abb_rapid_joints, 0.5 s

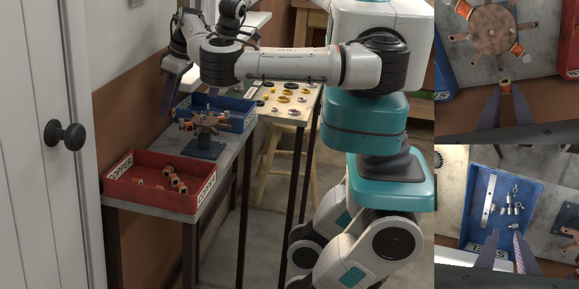R joints 111 43 -113 115 -89 74 -109, 452 -184 106, 17 -1 -98, 2 100 -1, 30. L joints 88 10 -85 79 74 -87 61, 551 -3 105, 25 -3 -97, 12 99 0, 21. Torso joints 325. Base. Camera 211 1196 619, 14 -88 -44, -98 -18 4
T_ROB_R: MoveAbsJ [111.1,43.4,-113.0,114.6,-89.2,73.5,-109.3], vmax, fine, tool0;
T_ROB_R: g_MoveTo 29.6;
T_ROB_L: MoveAbsJ [87.6,10.2,-85.4,78.9,74.0,-86.7,61.4], vmax, fine, tool0;
T_ROB_L: g_MoveTo 20.6;
Set_torso [324.8];
Set_base [0.0,0.0,0.0];

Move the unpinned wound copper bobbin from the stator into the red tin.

T_ROB_R: MoveAbsJ [112.9,30.7,-106.5,111.7,-77.1,78.3,-124.5], vmax, fine, tool0;
T_ROB_L: MoveAbsJ [88.6,28.2,-85.1,87.0,78.6,-86.3,51.7], vmax, fine, tool0;
T_ROB_L: g_MoveTo 0.0;
Set_torso [322.8];
Set_base [0.0,-0.1,0.0];
